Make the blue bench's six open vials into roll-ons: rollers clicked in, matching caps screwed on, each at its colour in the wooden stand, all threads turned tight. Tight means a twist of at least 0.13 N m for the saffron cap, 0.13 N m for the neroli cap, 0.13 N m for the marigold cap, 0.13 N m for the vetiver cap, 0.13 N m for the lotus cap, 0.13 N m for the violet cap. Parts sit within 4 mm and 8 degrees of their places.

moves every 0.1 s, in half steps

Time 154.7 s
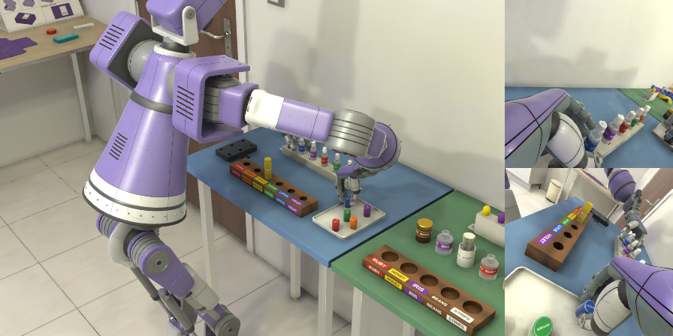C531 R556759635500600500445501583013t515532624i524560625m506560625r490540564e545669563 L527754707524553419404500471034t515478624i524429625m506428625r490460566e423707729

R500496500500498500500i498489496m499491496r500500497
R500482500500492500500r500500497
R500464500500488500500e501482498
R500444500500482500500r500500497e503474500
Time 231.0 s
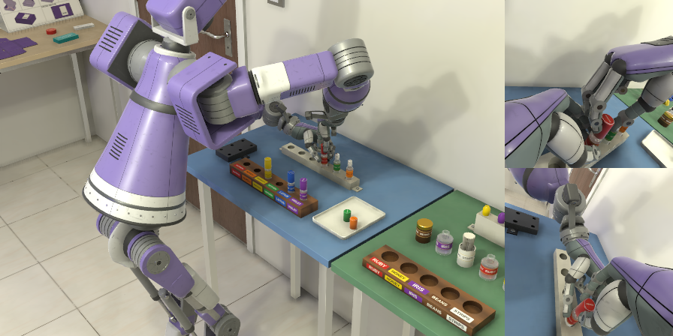C531 R544744685500600499495501600011t515534623i525561625m506560625r490543556e549646606 L544754687524553419404500471014t515469624i524440625m507440625r490457556e437710723

R497502500500544500500
R504502498501554498500
R506500499500554500500
R503502500500566500500
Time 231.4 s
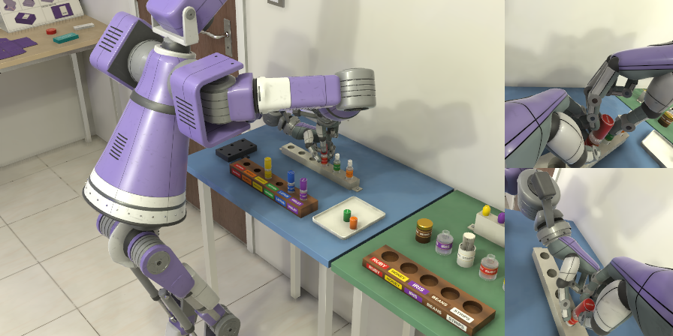C531 R544744685500600500531500595011t515534623i525561625m506560625r490543556e551658597 L544754687524553419404500471014t515469624i524440625m507440625r490457556e437710723

R502502501500590500500
R500500500500606500500
R500500500500610500500e488538568
R499500502498610499500
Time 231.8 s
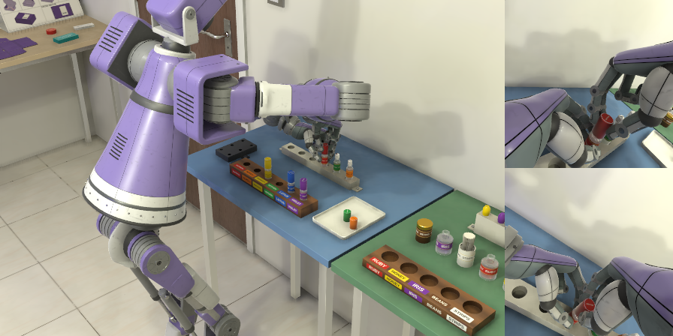C531 R544744685499600501587500550011t515534623i525561625m506560625r490543556e550669604 L544754687524553419404500471014t516469624i524440625m507440625r490457556e437710722

R499502502498610499500e476526592
R499502502498612499500i497489496m500489495e471522592
R500500500498610499500
R500500500497602500500e466528570
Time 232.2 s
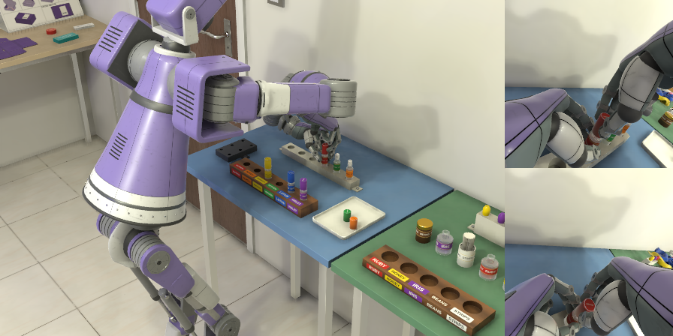C531 R544744685500600501596500474011t515534624i524561625m506560625r490543556e544674622 L544754687524553419404500471014t516468624i524439626m507440625r490457556e437709722

R498502499499590502500
R499500502499562502500e477506541
R499500502499530502500
R500500500
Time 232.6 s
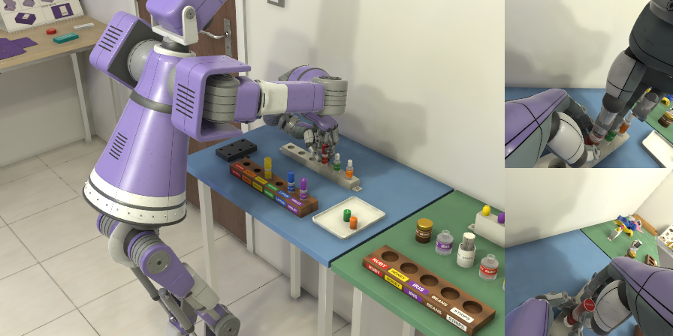C531 R544744685500600500581500441011t515534624i524561625m506560625r490543556e540677630 L544754687524553419404500471014t516468624i524439626m507440625r490457556e437709722

hold
R500502500500500500500t504521492m499489495
Rt502510497i499495498m500495498
R499500502t500499500i500501500m501500500
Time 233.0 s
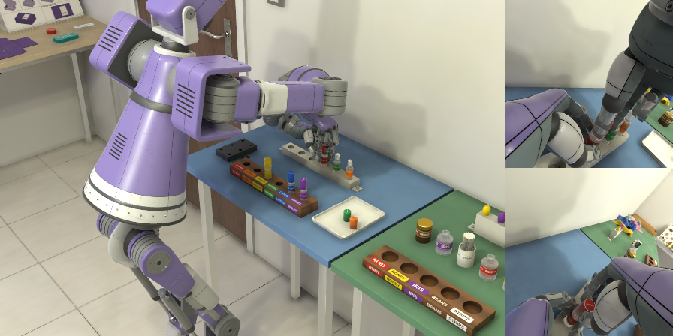C531 R544744685500600500581500441012t515533624i524561625m506560625r490543556e540677630 L544754687524553419404500471014t516468624i524439626m507440625r490457556e437709722

R499500502500494500500m500501500
R500500500500488500500t500499500i500502500m500502500
R500500500500476500500t500499500i500502500m500502500
R500500500500458500500t500499500i500503500m500503500
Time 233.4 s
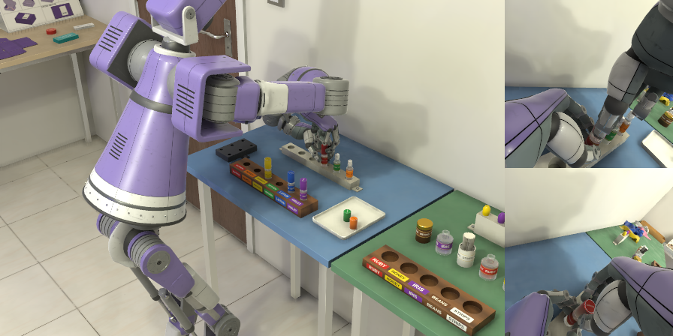C531 R544744685500600500588500452017t514531624i524563625m506562625r490543556e540676629 L544754687524553419404500471014t516469624i524440625m507440625r490457556e437709722

R500500500500432500500i500501500e524476461
R501500498500410500500t501499499i500499500
R500500497500398500500e535464428
R500500497502392501500i500499500
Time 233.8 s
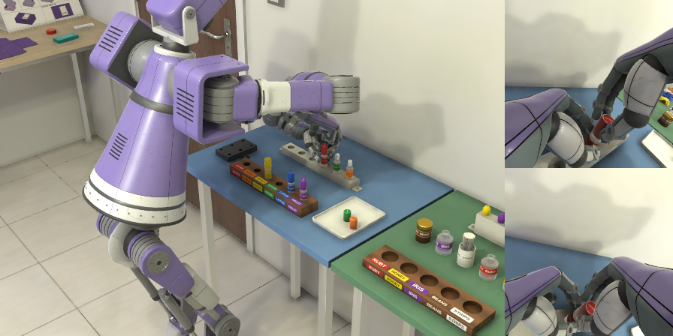C531 R544744685500600500599500515019t515529623i524563625m506564625r490543556e546671619 L544754687524553419404500471014t516469624i524440625m507440625r490457556e437710722

R501498498502390501500e527464413
R501498498500394500500 Lt501489497m500505499
R501500498500392500500e514466423
R500502497500392503500
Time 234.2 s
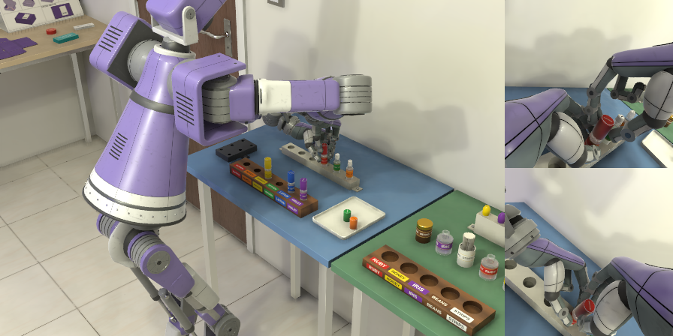C531 R544744685500600499561500579019t515529623i524563625m506564625r490543556e551664602 L544754687524553419404500471014t515469624i524440625m507440626r490457556e437710722

R501498498502400501500t499500501i500501500m500501500r500499503e505454463
R503500500502416501500r500499504
R499500502500428503500r500499503
R499500502500440503500
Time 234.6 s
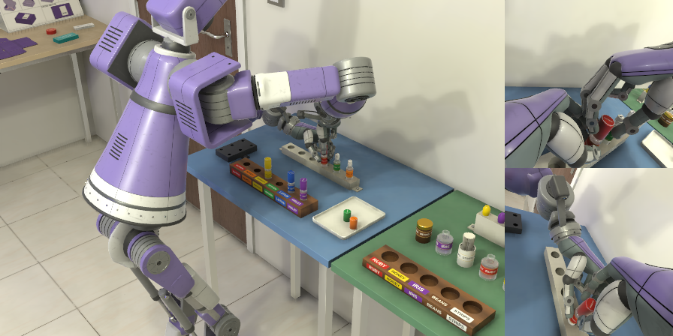C531 R543744684499600499506501600021t515529624i524564625m506565625r490541560e551653600 L544754687524553419404500471014t515469624i524440625m507440626r490457556e437710723

R503496503503458500500e479424563
R510496503503474497500r500500501e491472526
R504500501500480500500e507524485
R498502499499478502500
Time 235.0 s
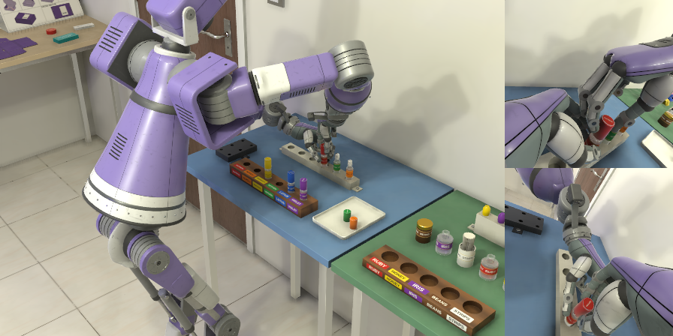C531 R544744685500600500487500599021t515529624i524564625m506565625r490541560e549647606 L544754687524553419404500471014t515469624i524440625m507440626r490457556e437710723

R497498500500476500500
R500500500500476500500r500499501
R500500500500476500500t500499500r500499503
R501500498500476500500i500501500r500499504
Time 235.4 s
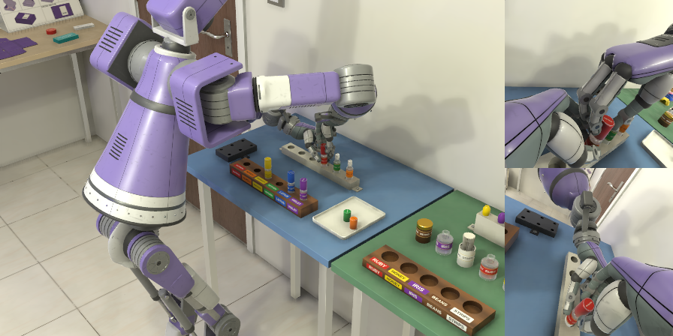C531 R544744685500600500470500595021t515529624i524564625m506565625r490540562e551657600 L544754687524553419404500471014t515469624i524440625m507440626r490457556e437710723

R500500500500474500500
R500500500500452500500
R500500500500424500500
R500500500500404500500
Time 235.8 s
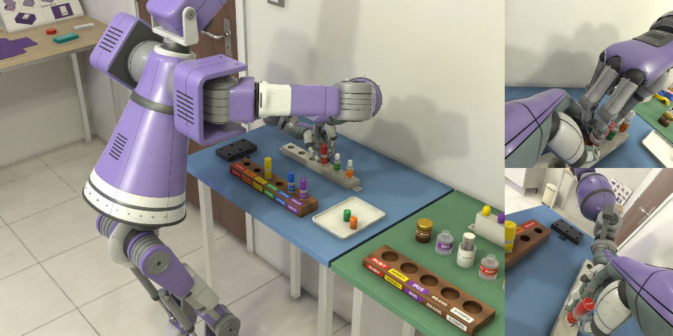C531 R544744685500600500435500576022t514528624i524566625m506565625r490540565e551667600 L544754687524553419404500471014t515469624i524440625m507440626r490457556e437710723

R500502503500398500500e481534583
R499500502500400500500
R499500502500412500500
R500500500500438500500r500500501
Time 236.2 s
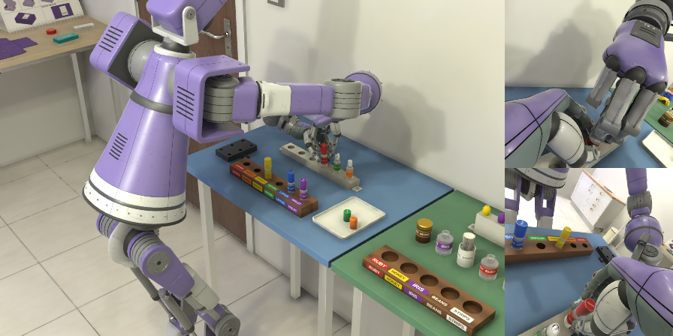C531 R544744685499600501402499520022t514528624i524566625m506565625r490540565e546673617 L544754687524553419404500471014t515469624i524440625m507440626r490457556e437710723

hold
Rr500500501 Lt501489496i499506498
hold
R500500500498500499500i500501500
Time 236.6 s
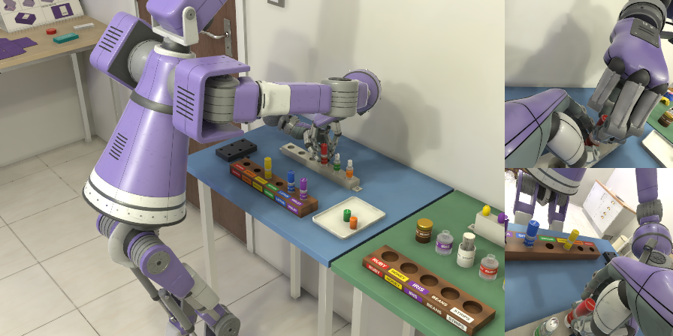C531 R544744685499600501401499514022t514528624i524566625m506565625r490540566e545674621 L544754687524553419404500471014t515469624i524440625m507440626r490457556e437710723

R497500500t501504500i500497500m500495500
R496500499
Rm500495500
Rt500503501i500497501m500501500
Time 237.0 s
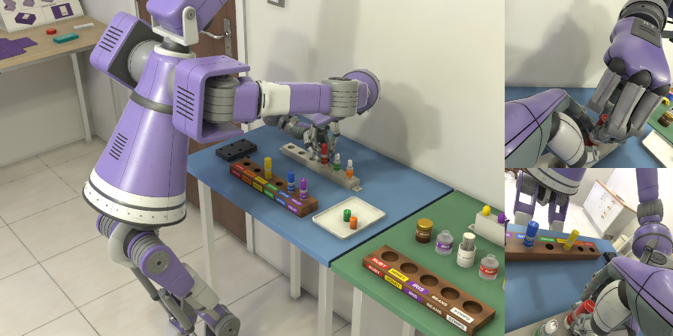C531 R544744685500600500401500514016t515531624i524563625m506562626r490540566e545673621 L544754687524553419404500471014t515469624i524440625m507440626r490457556e437710723

Rt500499500i500497500
Rt500501500i500501500m500498499
R500500500500514500500t501508497i499498499m500494498r500500499e505492488
R502500501500536500500t501512496i499496498m500492497r500500497
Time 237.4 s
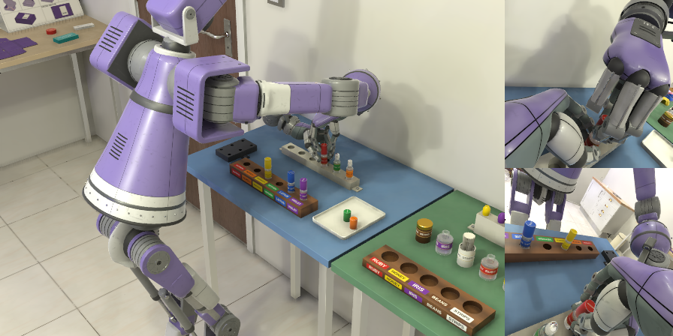C531 R544744685500600500402500521014t515532624i524562625m506562625r490540565e545673620 L544754687524553419404500471014t515469624i524440625m507440626r490457556e437710723

R503500500501566498500
R503504497500590500500t501511497i499495499m499492498r500500497e527484411
R504500498500602500500t501513496i499494499m499491497r500500497 Lt502489497m499506497
R501500498500602500500t501516495i499493498m499490496
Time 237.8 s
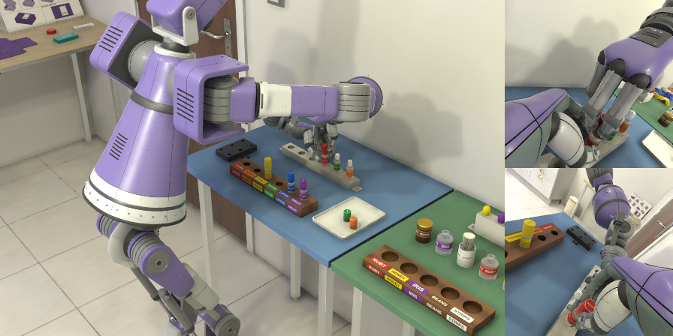C531 R544744685500600499433501574013t515533624i524561625m506561625r490540561e550669605 L544754687524553419404500471014t515468623i524440626m507440626r490457556e437710722

R500500500501590498500t502520493i498491497m500489495r500500497e511450449
R500500500503564500500t502522491i498490496m500488494r500501497
R500500500502542501500t502523491m500487494
R501500498500532500500t502521492m499488495r500501498
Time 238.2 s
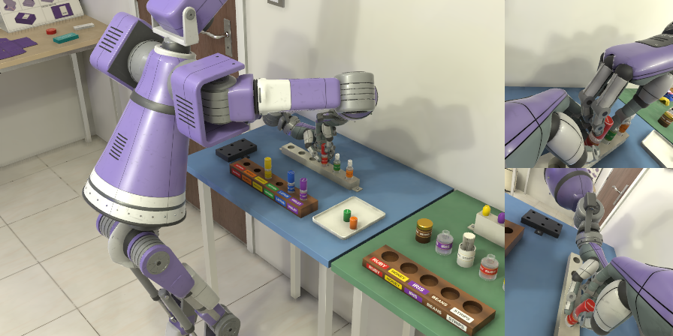C531 R544744685500600500470500595012t515534624i524561625m507560625r490541558e551661598 L544754687524553419404500471014t515468623i524440626m506440626r490457556e437710723

R501500498500530500500t501515495i499494498m499491496r500501498e496450517
R500500500500532500500e494444526
R500500500500532500500r500501499e493450528
R497504497499532502500e497476513
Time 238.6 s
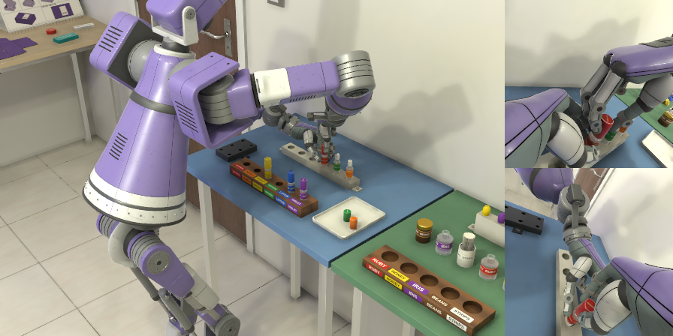C531 R544744685500600500491500600012t515534624i524561625m506560625r490542556e550651602 L544754687524553419404500471014t515468624i524439626m506440626r490457556e437710722

R497500497500538500500t501516495i498493498
R498500499500544500500t501517494
R503500500501548498500t501519493i498492497m500489495
R504500501500548500500t502521492i499490497m500488495
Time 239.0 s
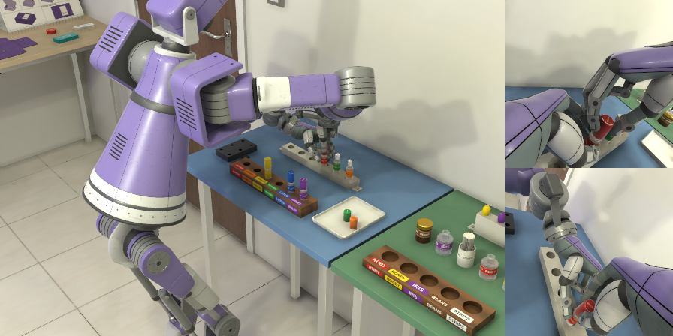C531 R544744685500600500522500598012t515533624i523561625m506560625r490543556e551657597 L544754687524553419404500471014t515469624i524440625m506440626r490457556e437710723

R502500501498562499500t502523491i499490496
R499500502498586499500t501516495i499494498m499491497r500501499
R499500502501604498500t501517494i498493498m499490496e493546543
R499500502501608498500t501519493i498492497m499489495
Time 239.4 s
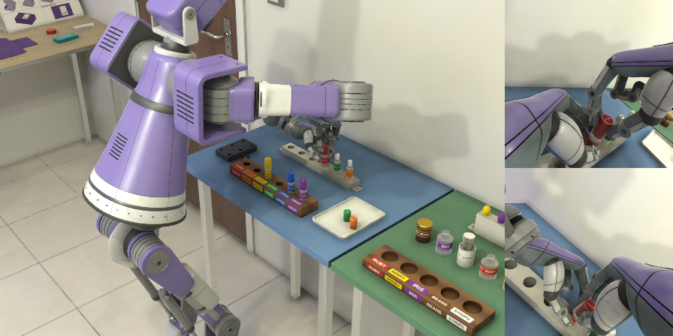C531 R544744685500600500574500568012t515533624i524561625m506560625r490543555e551667600 L544754687524553419404500471014t515468624i524440626m506440626r490457556e437710723

R499500502501610498500t502522492i498491497m499488495e483532584
R499502502500612500500t502523491i498490496m499488494 Li498508497
R499502502498612499500e470522594
R499500502498610499500
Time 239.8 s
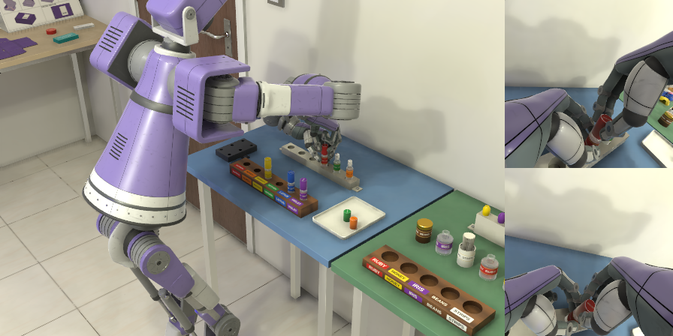C531 R544744685500600500600500495012t515533624i523560624m506560625r490543555e546674617 L544754687524553419404500471014t515468624i524440625m506440626r490457556e437710723

R499500502498606499500e462524578
R498504499499590502500
R500500500498564499500e477508543
R500500500498532499500
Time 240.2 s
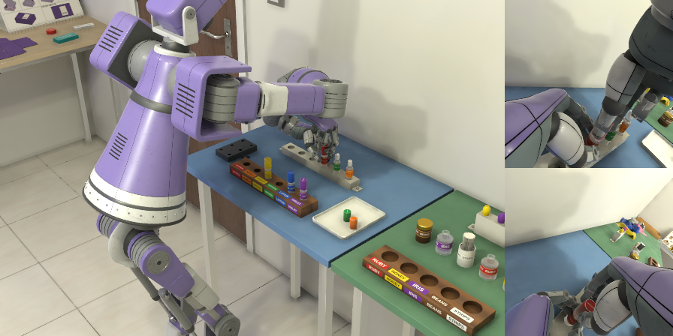C531 R544744685501600500582499442011t515534624i523560624m506560625r490543555e540678629 L544754687524553419404500471014t515469624i523440625m506440625r490457556e437710722

Rt501520493i499492498m500490496
Rt501519493
hold
Rt501510497i499496499m500495498
